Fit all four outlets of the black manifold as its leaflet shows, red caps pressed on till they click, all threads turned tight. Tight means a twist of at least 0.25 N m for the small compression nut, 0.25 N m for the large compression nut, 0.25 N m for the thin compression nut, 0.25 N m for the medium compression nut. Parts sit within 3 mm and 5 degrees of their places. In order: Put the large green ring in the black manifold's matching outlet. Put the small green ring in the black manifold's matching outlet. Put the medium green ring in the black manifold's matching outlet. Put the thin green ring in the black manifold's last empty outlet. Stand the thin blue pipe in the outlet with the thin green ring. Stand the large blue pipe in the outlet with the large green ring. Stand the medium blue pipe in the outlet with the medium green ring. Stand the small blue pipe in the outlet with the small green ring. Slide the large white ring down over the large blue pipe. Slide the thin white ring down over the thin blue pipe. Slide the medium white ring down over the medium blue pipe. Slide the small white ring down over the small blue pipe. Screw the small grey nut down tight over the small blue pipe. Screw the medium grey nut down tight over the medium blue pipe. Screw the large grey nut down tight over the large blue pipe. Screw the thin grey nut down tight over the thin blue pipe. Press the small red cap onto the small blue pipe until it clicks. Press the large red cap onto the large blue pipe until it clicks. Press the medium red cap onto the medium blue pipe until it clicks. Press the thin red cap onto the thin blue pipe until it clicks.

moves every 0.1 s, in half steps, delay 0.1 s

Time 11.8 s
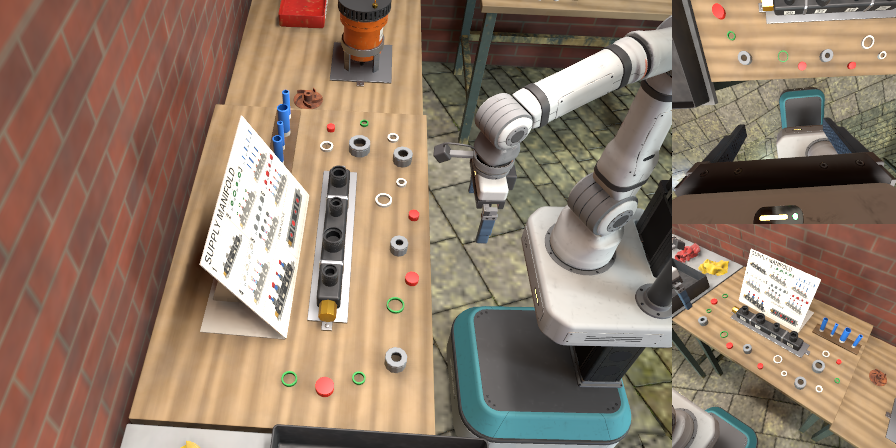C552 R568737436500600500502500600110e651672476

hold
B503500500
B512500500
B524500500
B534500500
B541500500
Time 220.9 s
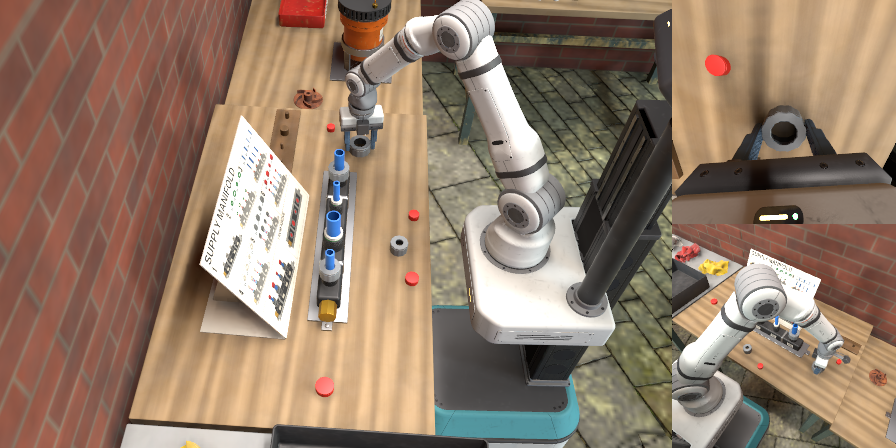C552 R518819564500600500600500510058e564693519

R502468499500484500500
R502440491502474499500
R502418477502466499500
R501412456500462500500
R504418437500462500500
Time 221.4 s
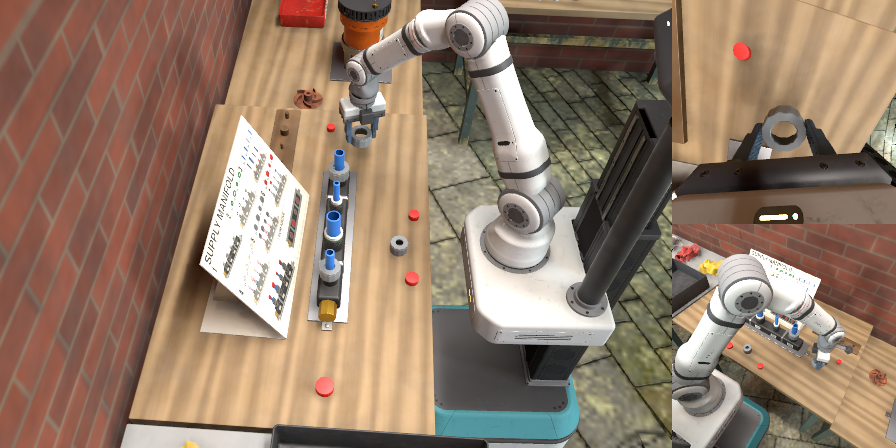C552 R518805560500600501595500530058e569688513

R506432420500462500500
R505446408500462500500
R504458404498462499500
R503464400498462499500
R499466399500462500500
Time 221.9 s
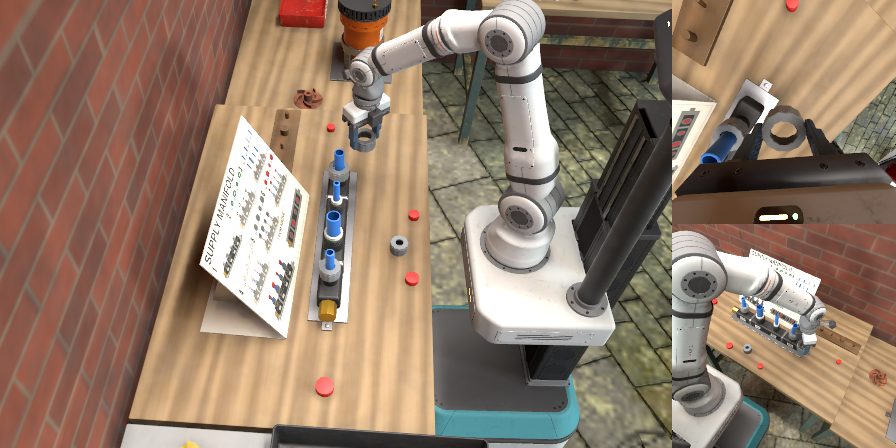C552 R519790538500600501579500561058e580678496

R494466398500462500500
R488464400498462501500
R481466402498462501500
R475466403498462501500
R469466403500462500500
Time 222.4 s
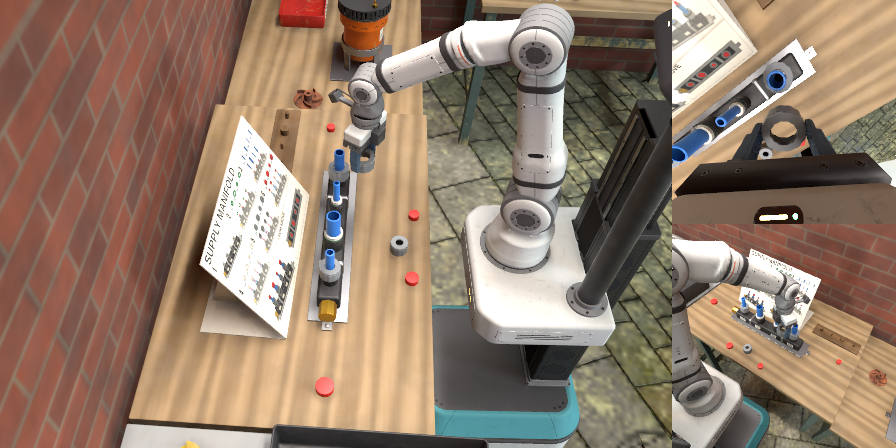C552 R517780511499600501553500585058e590673483

R465464404500462500500
R459466405498462501500
R454468409498462501500
R452470409498462501500
R455482415498464501500
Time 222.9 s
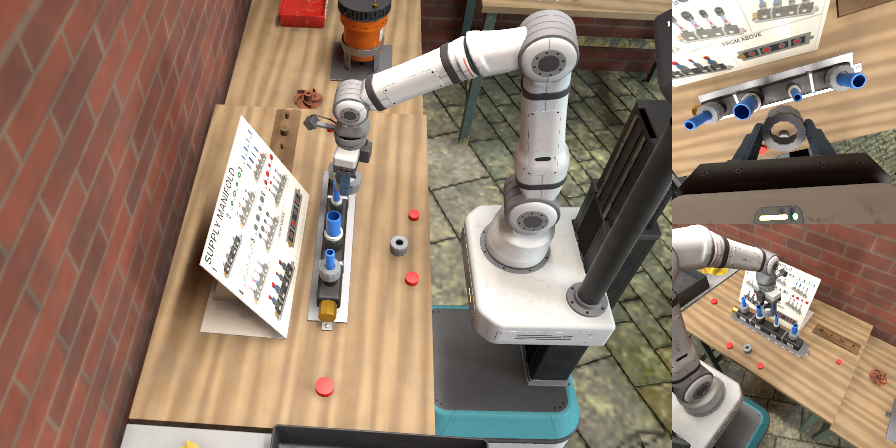C552 R507771486499600501520499598058e591673477

R463504427498468501500
R472522449500478500500
R485528473
R496522491
hold
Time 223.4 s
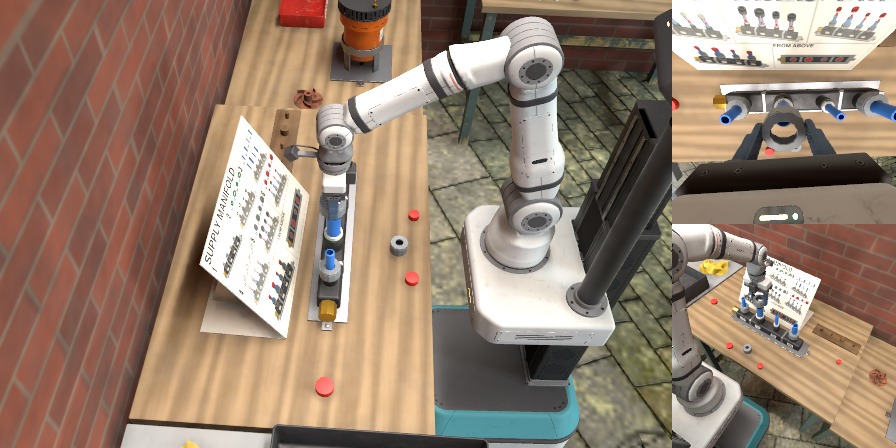C552 R500774472499600501501499600058e584674474

hold
hold
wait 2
R500520500
R501540502
R501548502
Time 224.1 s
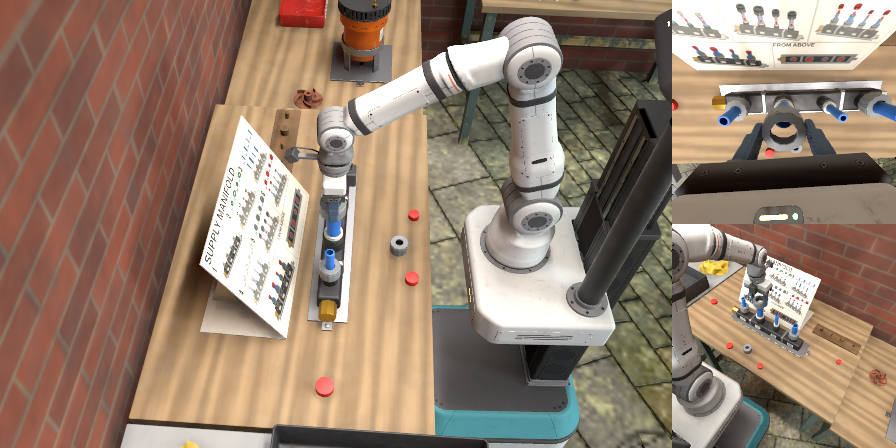C552 R500776472499600500501500600058e583675474

R502544499
R502536499
R500530500
R500538500
R500548500
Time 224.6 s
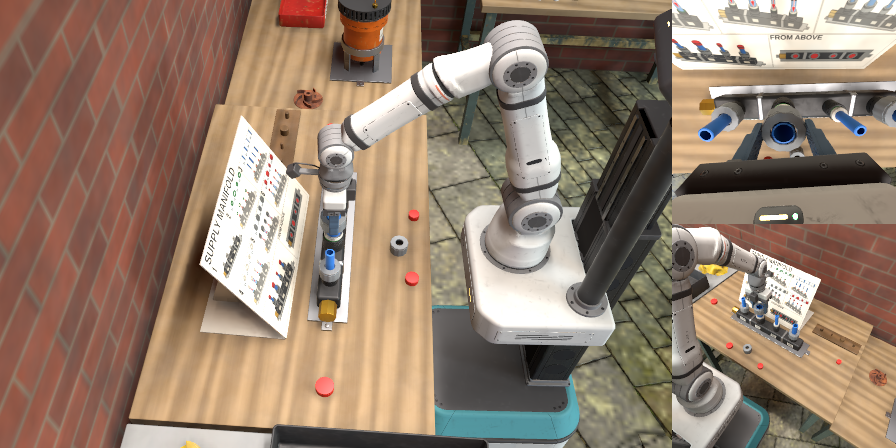C552 R500787472499600501501499600058e577676474

R502548499
R502536499
R500518500
R500506500
hold
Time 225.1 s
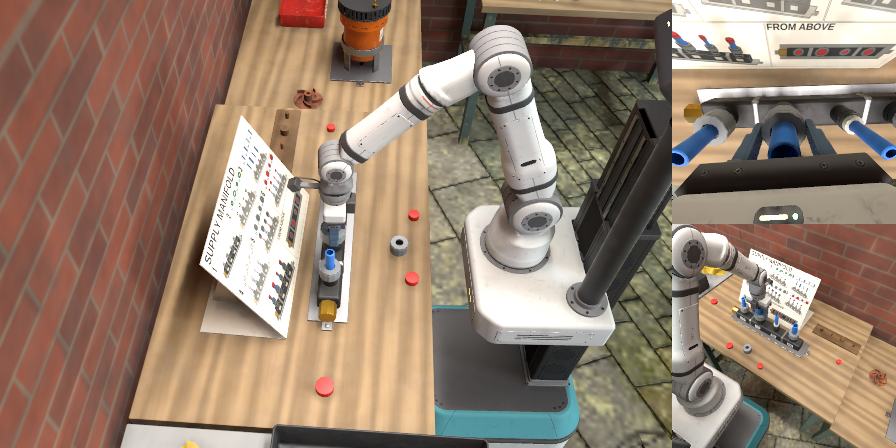C552 R500797472499600500501500600058e572678474

hold
hold
R501502502498546501500
R501502502498590501500
R501502502498612501500
R501502502498614501500
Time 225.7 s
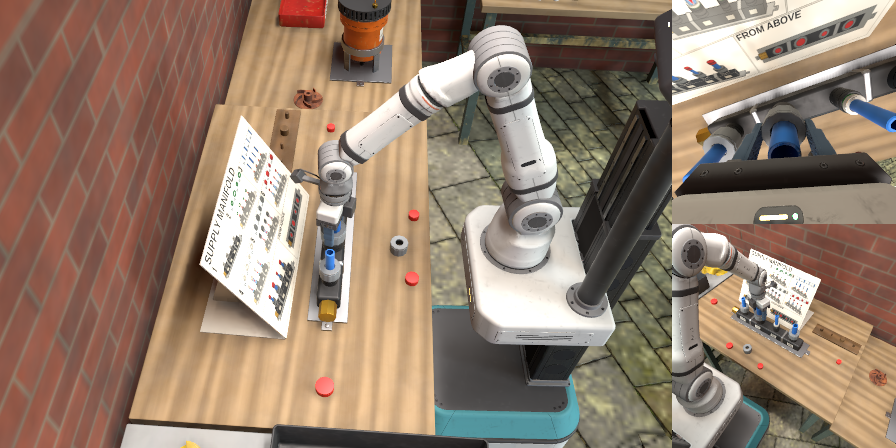C552 R500797472499600501541500591058e571679474

R501502504498614501500
R501502504499614502500
R501502504499616502500
R502502506499616502500
R502502506499614502500
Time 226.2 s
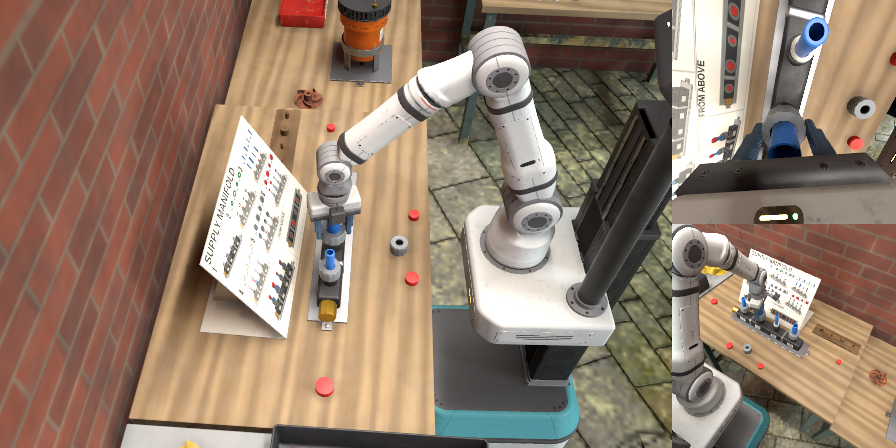C552 R500797472500600501599500512058e571679474

R503502505499614502500
R503502505499616502500
R505502505501616502500
R505502505500616500500
R505502505500608500500
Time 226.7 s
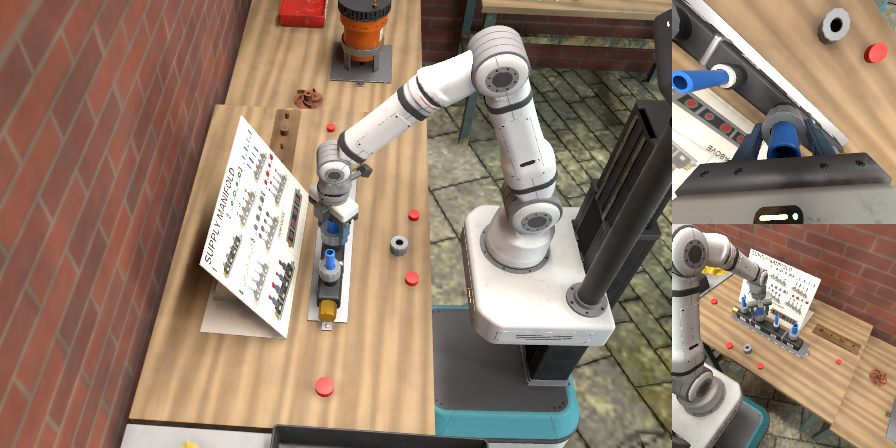C552 R500797472499600500561500421058e571679474

R507502504500568500500
R507502502500526500500
hold
hold
R500498500500500500500
hold
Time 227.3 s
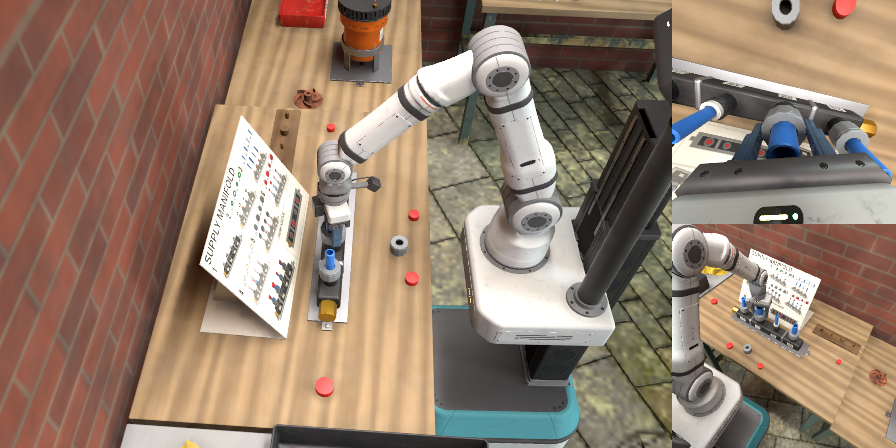C552 R499798472498600500525500403058e571679474

hold
hold
R502500499500500500510
hold
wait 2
R500498500500498500500
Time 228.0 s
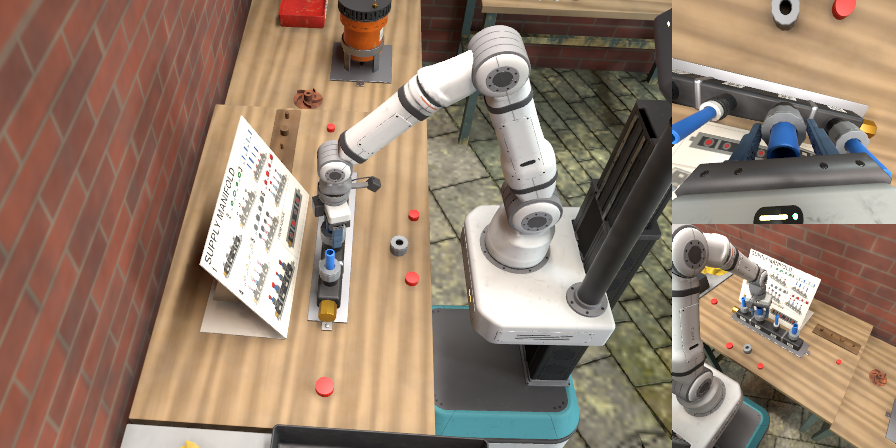C552 R500798472499600500525500403068e571679474

R502500501502464499500
R505502503502420499500
R505502503501394498500
R501500502501386498500
R500500500502384499500
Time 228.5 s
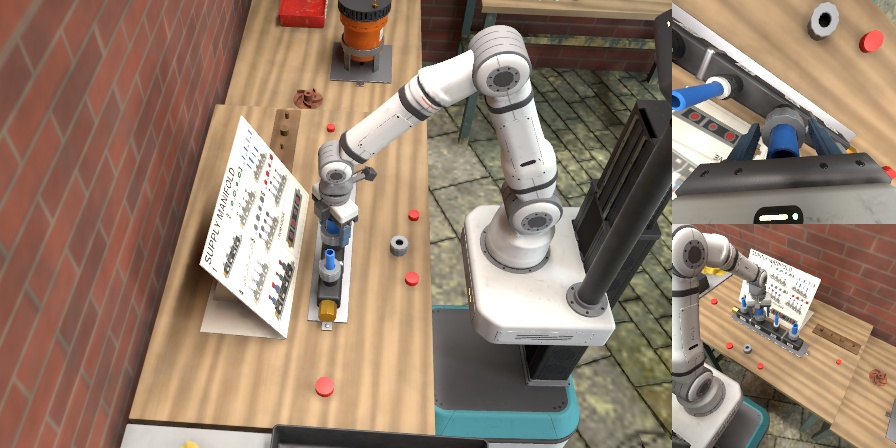C552 R500798472499600500567501426068e571679474

R500500500500386500500
R500500500500386500500
R500500500500386500500
R502500499502386499500
R500498500502386499500
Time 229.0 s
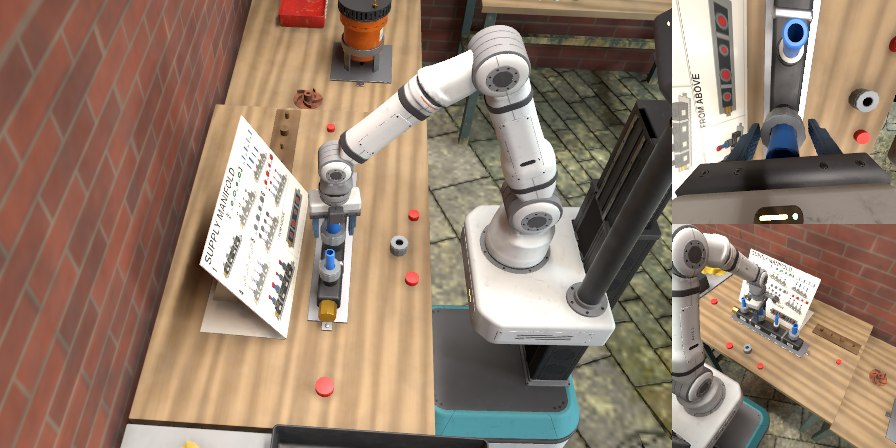C552 R500798472499600500598501520068e571679474

R500500500502384499500
R500500500502386499500
R500500500502386499500
R500500500501386498500
R500500500501386498500
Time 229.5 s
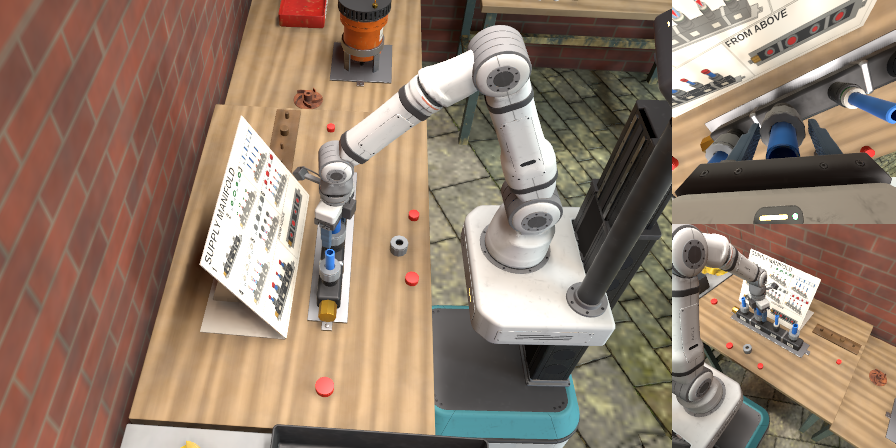C552 R500798472499600500532500595068e571679474

R500500500500386500500
R500498500500384500500
R500498500502384499500
R500500500502386499500
R500500500502386499500
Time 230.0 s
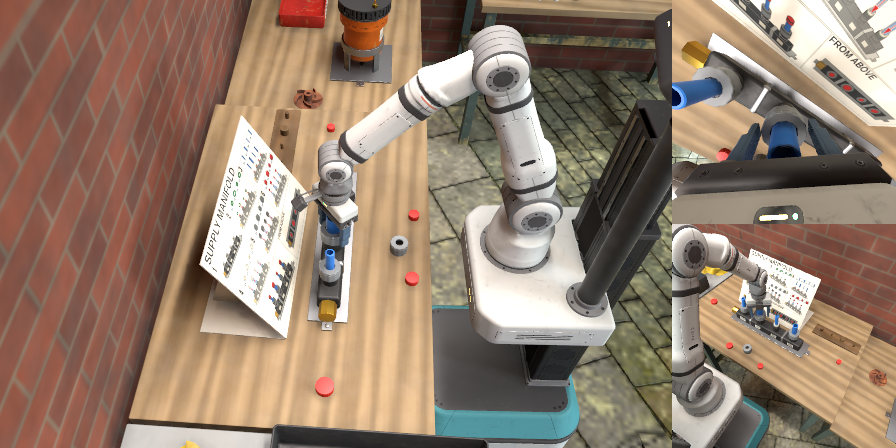C552 R500798472499600500434499575068e571679474

R501500502500386500500
R500500500500386500500
R500500500502386499500
R502500499502386499500
R500500500502386499500
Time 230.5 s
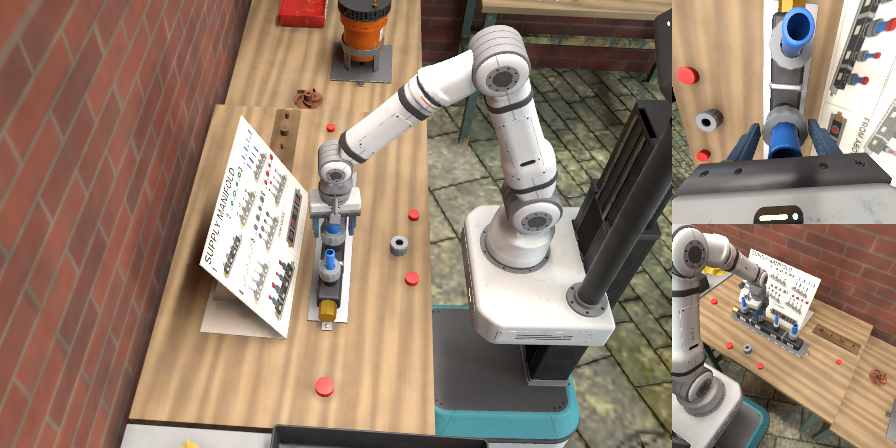C552 R500798472499600500402499481068e571679474

R500500500500386500500
R500498500500384500500
R500498500502388499500
R500500500502424499500
R500500500500468500500
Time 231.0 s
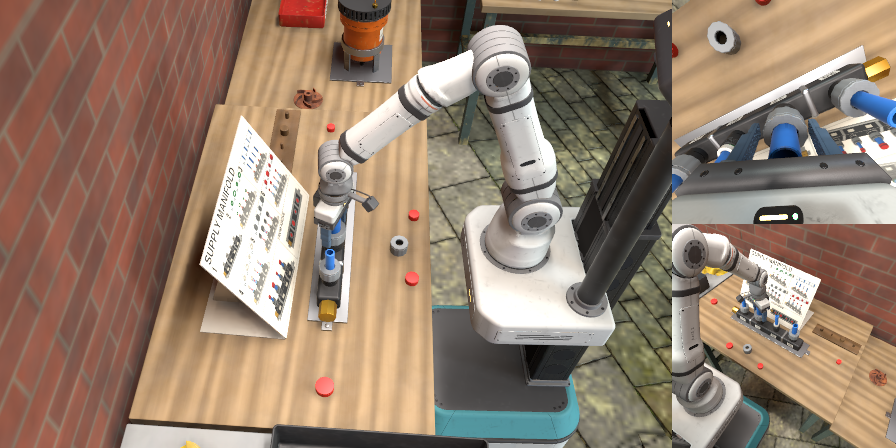C552 R500798472499600500467500406068e571679474

hold
R500500500500500500500
R500500500500500500486
hold
hold
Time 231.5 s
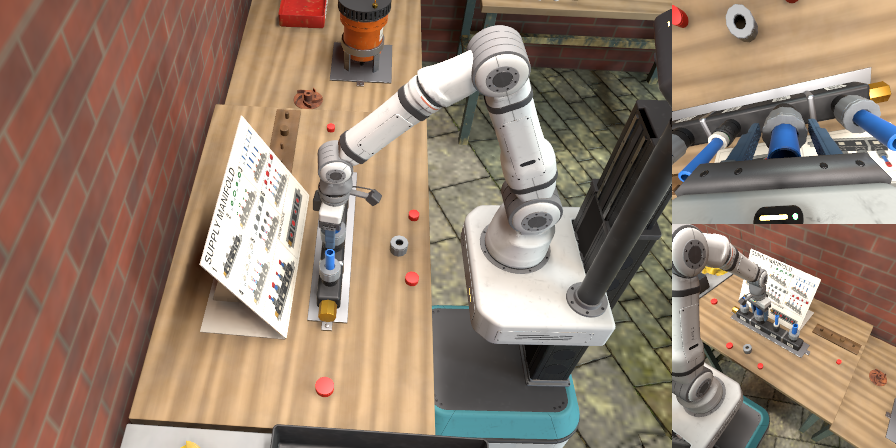C552 R500798472499600500481500402066e571679474

hold
R502500501500504500500
R502500501500538500495
R502500501500582500500
R502500501500608500500
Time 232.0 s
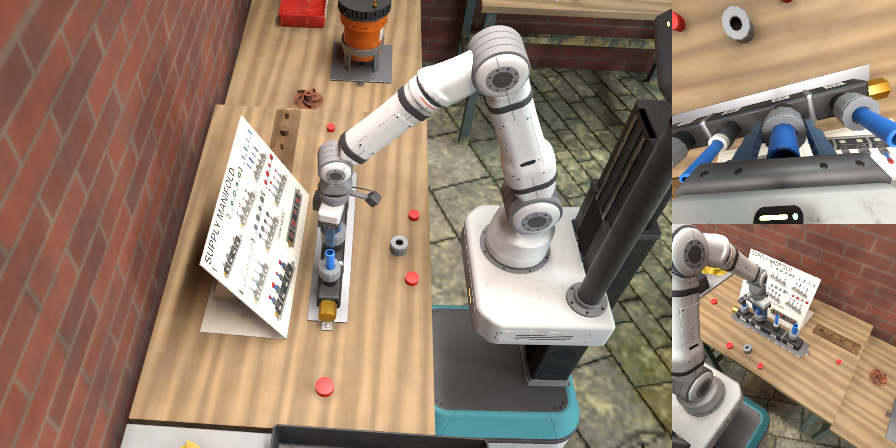C552 R500798472499600500471500404058e571679474

R502500501498616501500
R503500503498616501500
R503500503498616501500
R503500503499616502500
R503500503499616502500
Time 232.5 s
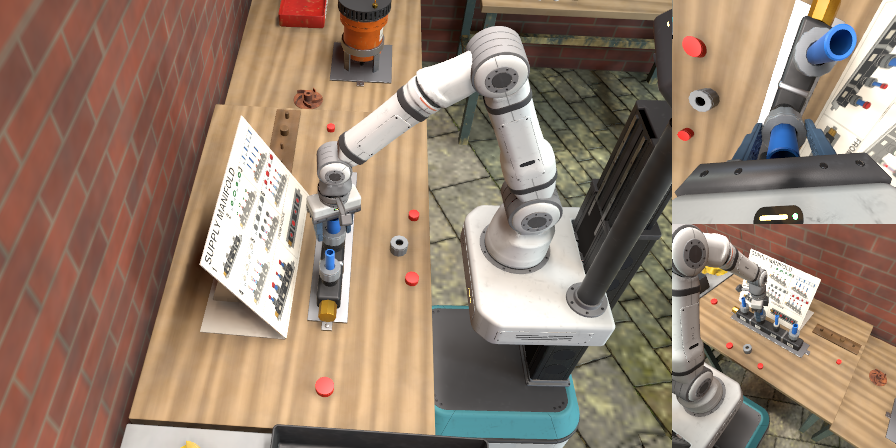C552 R500798472500600500404500474058e571679474

R503500503499616502500
R503500503499618502500
R503500503501618502500
R505500503500616500500
R505500503500616500500
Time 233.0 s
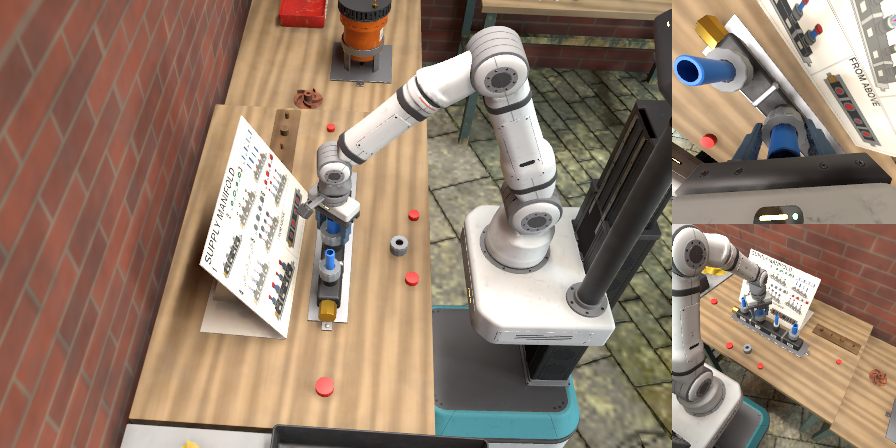C552 R500798472499600500429500570058e570679474

R505500503500616500500
R505500503500616500500
R505500503498616501500
R504500501498618501500
R504500501498618501500
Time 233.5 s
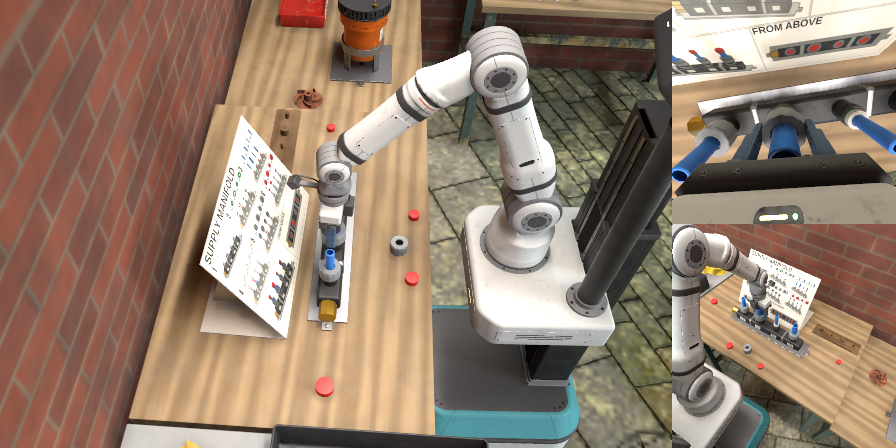C552 R500798472499600500525500597058e570679474

R504500501498616501500
R504500501498616501500
R504500501499616502500
R504500501499616502500
R504500501499616502500
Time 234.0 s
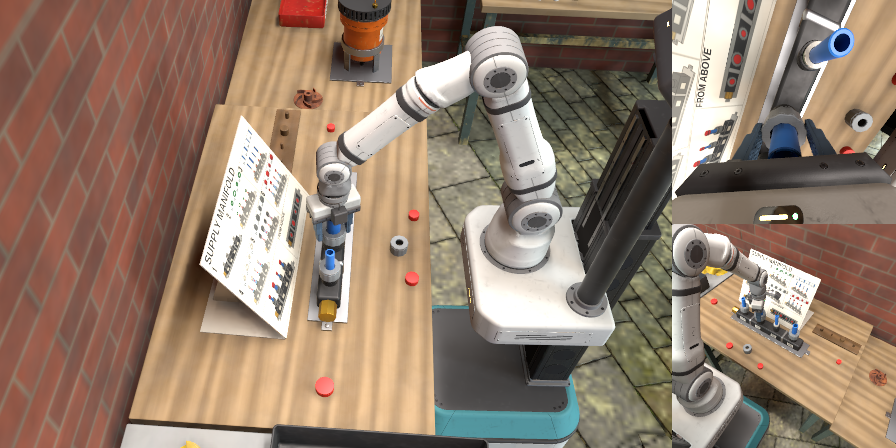C552 R500798472500600501596500527058e570679474

R504500501499616502500
R502500501499616502500
R502500501499618502500
R502500501501618502500
R502500501501614502500
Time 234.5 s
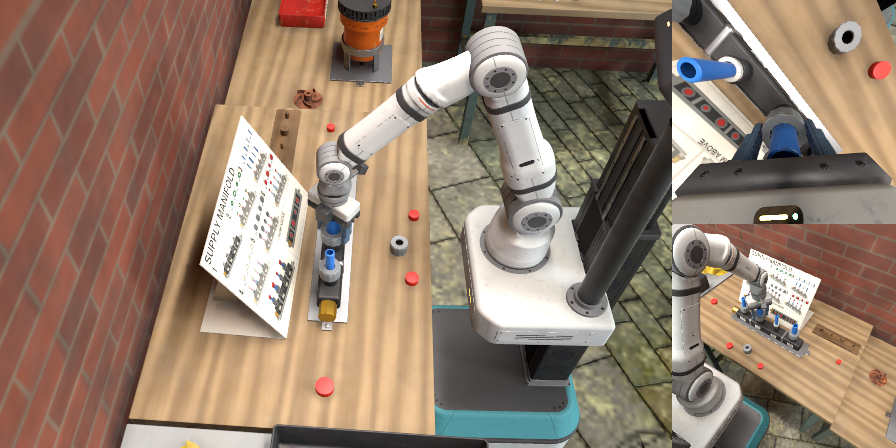C552 R500799472500600500572500430058e570679474

R502500501501578502500
R502500501501534502500
hold
hold
R500500500500500500500
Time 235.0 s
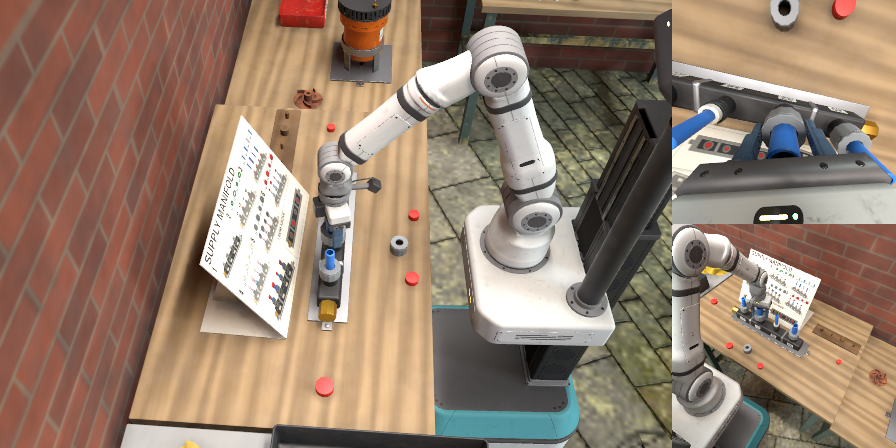C552 R500799472499600500524500403058e571679474

hold
hold
hold
R500500500500500500510
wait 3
R500498500500490500500
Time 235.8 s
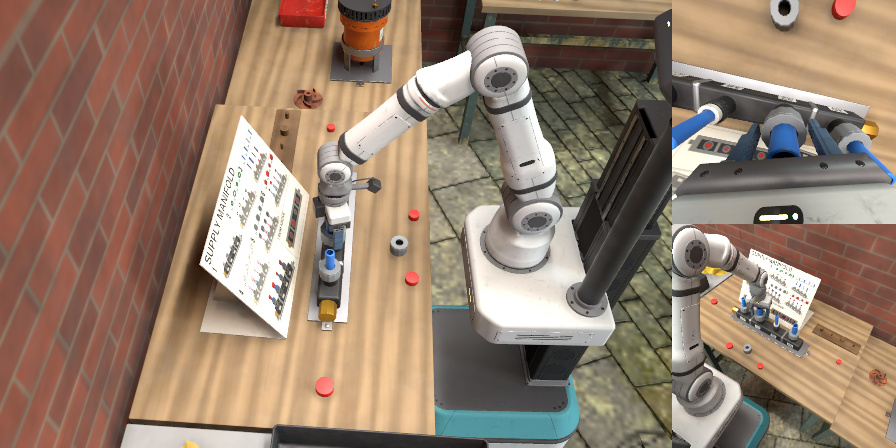C552 R500799472499600500524500403068e570679474

R502498501502450499500
R502500501502410499500
R502500499502390499500
R500500500500386500500
R500500500500386500500
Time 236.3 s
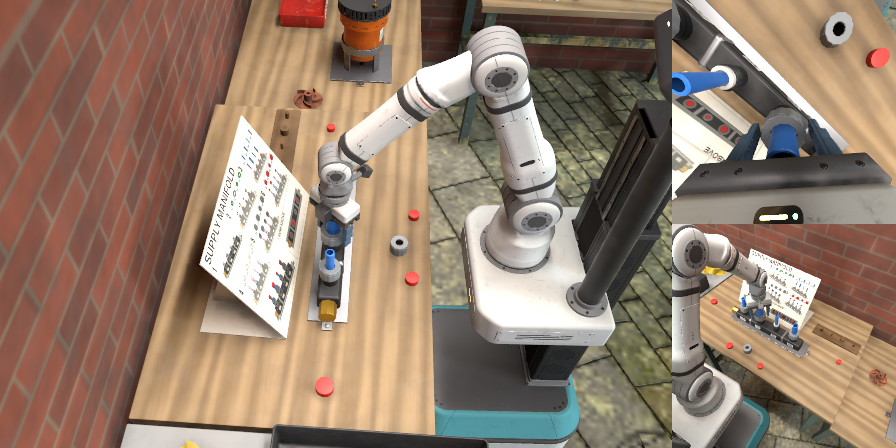C552 R500799472499600500578501437068e571679474

R501500502502386499500
R500500500502384499500
R500498500500384500500
R500498500500386500500
R500500500502386499500
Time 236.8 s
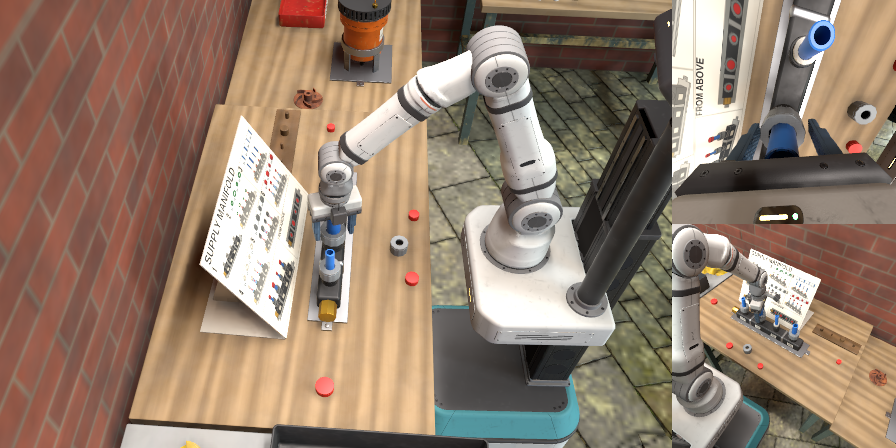C552 R500798472499600500593501536068e571679474

R500500500502386499500
R500500500502386499500
R500500500502386499500
R500500500502384499500
R500500500501384498500
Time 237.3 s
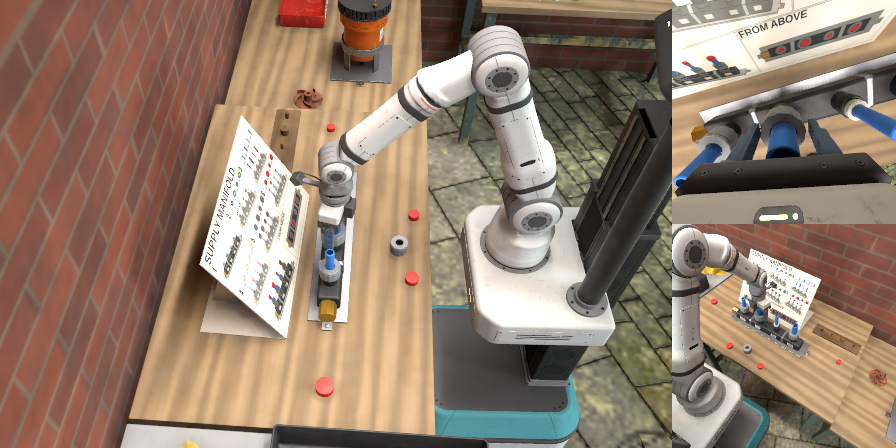C552 R500799472499600500516500599068e571679474

R500498500501386498500
R500500500500386500500
R500500500500386500500
R501500502502386499500
R500500500502386499500
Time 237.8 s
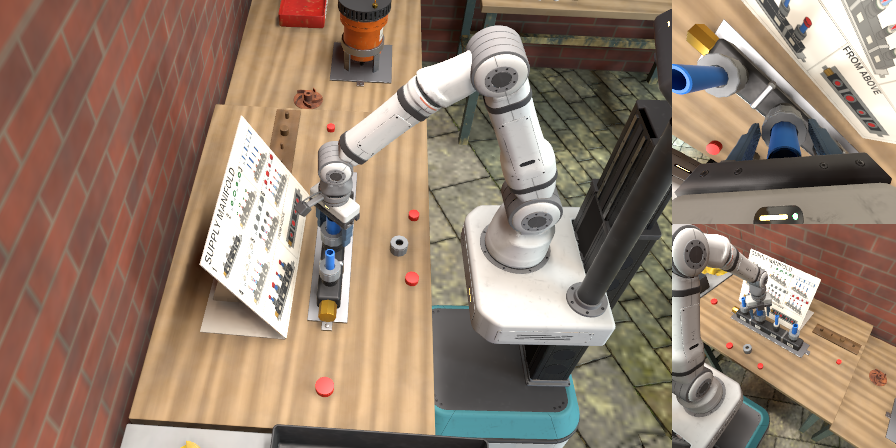C552 R500799472499600500423499564068e571679474

R502500499500386500500
R502500499500384500500
R500498500502384499500
R500498500502386499500
R500500500502386499500
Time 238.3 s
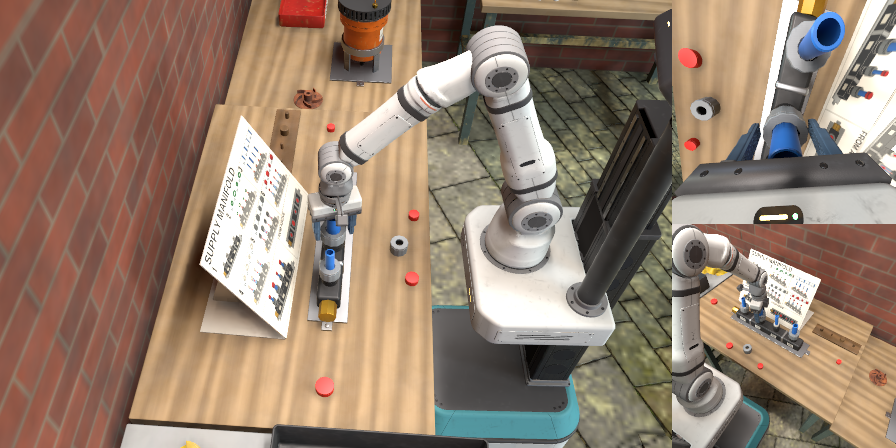C552 R500798472499600500406499465068e571679474

R500500500500386500500
R500500500500386500500
R500500500500396500500
R500500500500436500500
hold
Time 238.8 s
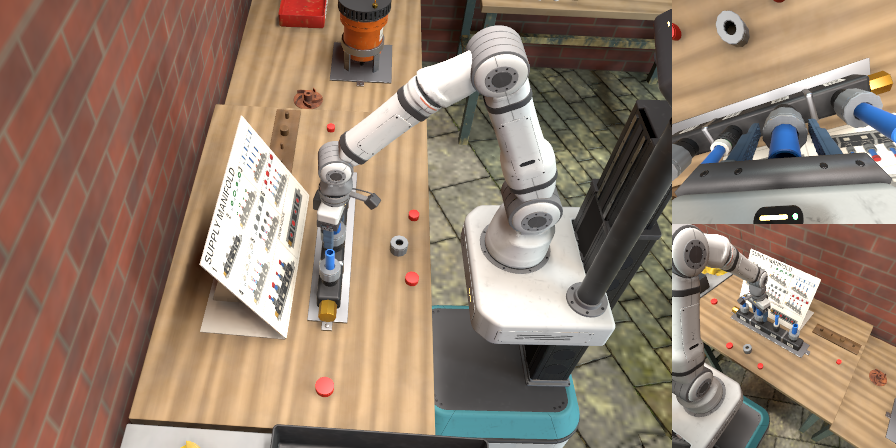C552 R500799472499600500476500403068e571679474

hold
R500498500500500500486
hold
R500500500
hold
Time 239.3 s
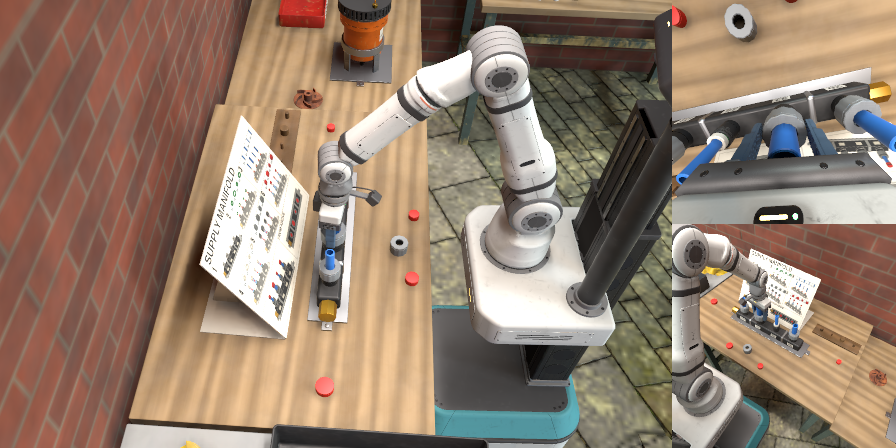C552 R500798472499600500480500402058e571679474

hold
R501500502500530500500
R501500502500574500495
R501500502500604500500
R501500504500614500500
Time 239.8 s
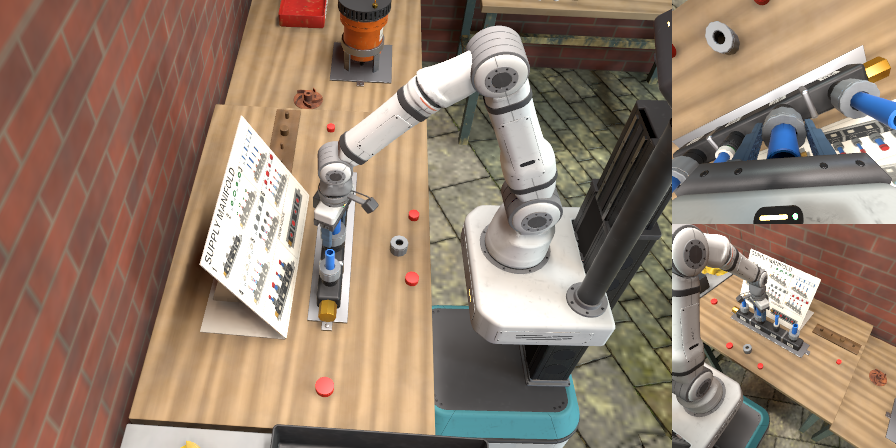C552 R500798472499600500449500414058e571679474

R501500504500616500500
R501500504498616501500
R501500504498618501500
R503500503499618502500
R503500503501616502500
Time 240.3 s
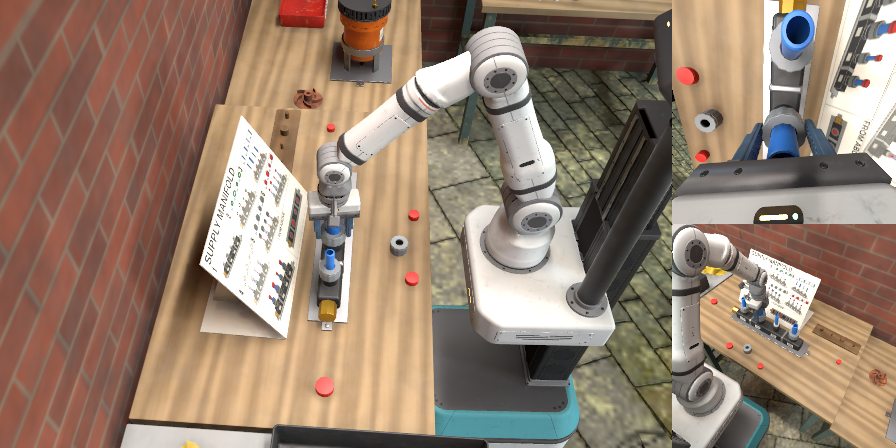C552 R500799472500600500400500501058e570679474

R503500505501616502500
R503500505501616502500
R505500503501616502500
R505500503501616502500
R505500503500618500500
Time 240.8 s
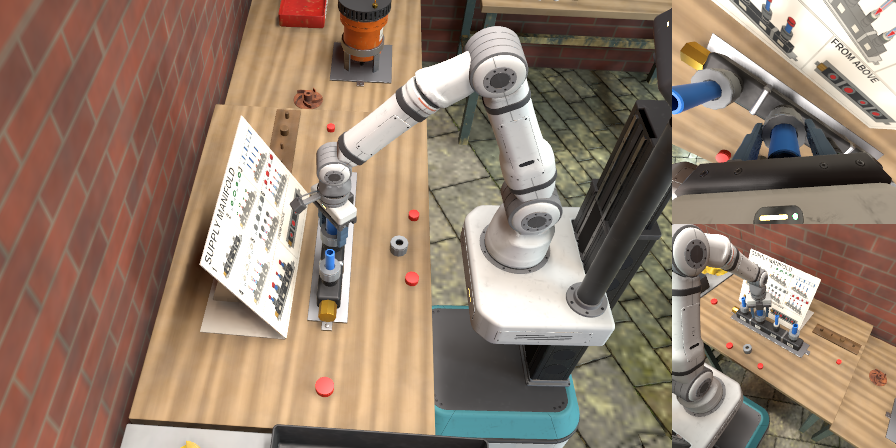C552 R500799472499600500450500587058e570679474

R505500503500618500500
R505500503498616501500
R507500502498616501500
R506500500498616501500
R506500500498616501500
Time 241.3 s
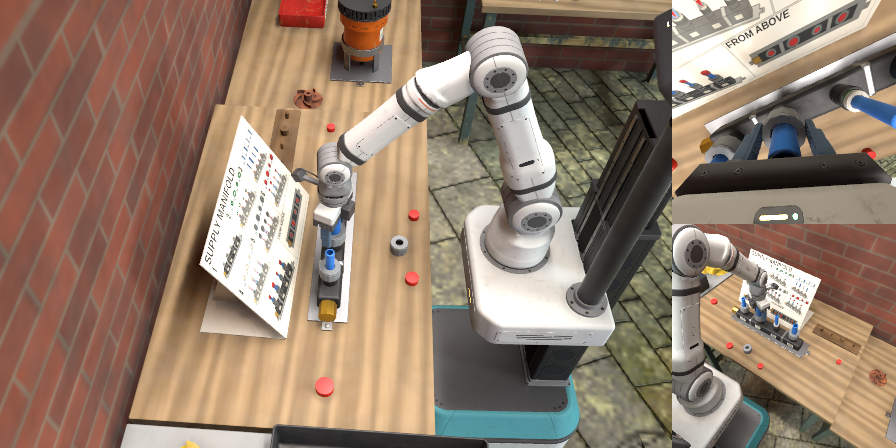C552 R500799472499600501550500586058e570679474

R504500501498616501500
R504500501498616501500
R504500499496616501500
R504500499497616503500
R504500499499618502500
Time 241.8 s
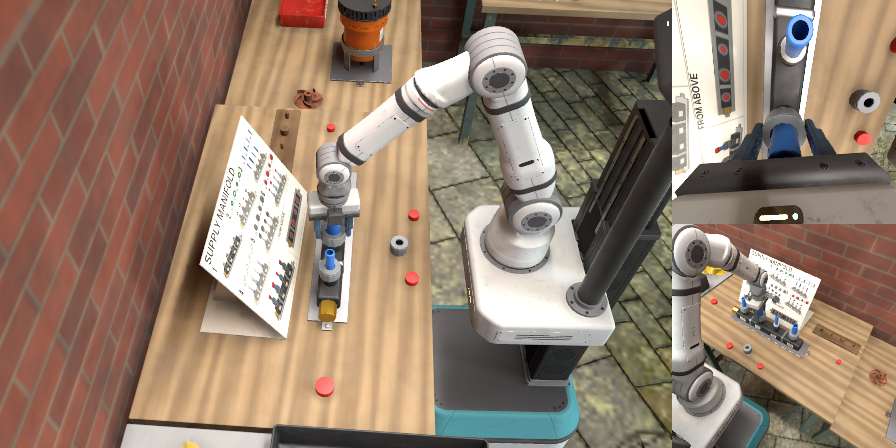C552 R500799472500600500600500500058e570679474

R502500499499618502500
R502500499499616502500
R502500499501616502500
R502500499501616502500
R502500501501586502500
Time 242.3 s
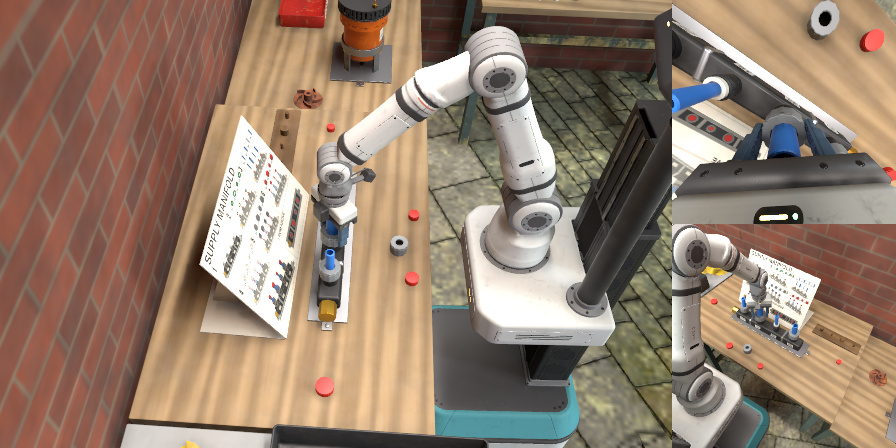C552 R500799472500600500550500413058e570679474

R502500501501540502500
hold
hold
R500500500500500500500
hold
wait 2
